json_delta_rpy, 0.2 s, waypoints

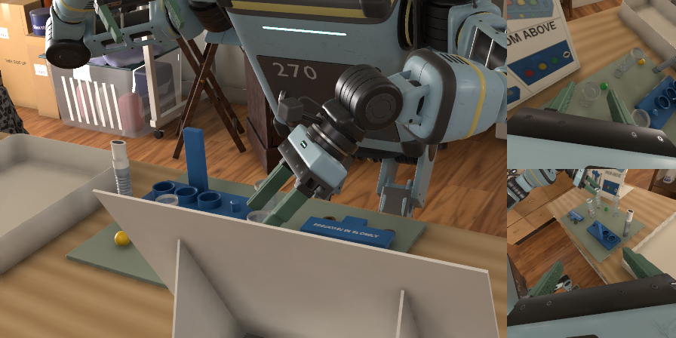R 363 -213 258, 40 69 -60, 85 -52 -2, 110. L 680 178 121, 48 -54 -69, -75 -67 0, 60. Camera 1549 677 657, -78 -46 -42, -48 88 -6

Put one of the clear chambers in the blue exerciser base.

{"right": {"position": {"x": -0.1, "y": -0.1, "z": 0.1}}, "left": {"position": {"x": 4.8, "y": -6.1, "z": -10.9}, "rotation": {"roll": 0.0, "pitch": -0.1, "yaw": 0.0}}}
